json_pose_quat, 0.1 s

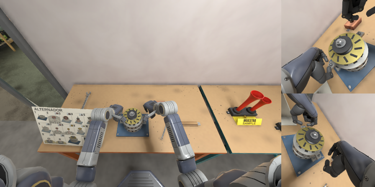R 476 -51 166, 0 0 -100, 85 52 0, 7, tips 17 31 107, 18 63 108, 6 43 75, -10 40 66, -21 39 60. L 476 143 130, 0 0 -100, -96 28 0, 8, tips 18 -31 106, 18 -63 108, 7 -44 74, -10 -40 66, -21 -39 60. Base. Head 0 50. Camera 110 0 810, 64 0 -77, 0 -100 0
{"right": {"position": [0.476, -0.051, 0.166], "rotation": [0.001, -0.490, -0.872, -0.001], "gripper": 0.007, "thumb": [0.017, 0.031, 0.107], "index": [0.018, 0.063, 0.108], "middle": [0.006, 0.043, 0.075], "ring": [-0.010, 0.040, 0.066], "little": [-0.021, 0.039, 0.060]}, "left": {"position": [0.476, 0.143, 0.130], "rotation": [0.001, 0.599, -0.801, -0.001], "gripper": 0.008, "thumb": [0.018, -0.031, 0.106], "index": [0.018, -0.063, 0.108], "middle": [0.007, -0.044, 0.074], "ring": [-0.010, -0.040, 0.066], "little": [-0.021, -0.039, 0.060]}, "base": [0.000, 0.000, 0.000], "head": [0.001, 0.872]}

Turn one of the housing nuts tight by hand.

{"right": {"thumb": [0.017, 0.032, 0.106], "middle": [0.006, 0.043, 0.074]}, "left": {"position": [0.477, 0.142, 0.122], "rotation": [-0.003, 0.594, -0.805, -0.001], "thumb": [0.017, -0.031, 0.106], "little": [-0.021, -0.040, 0.060]}}
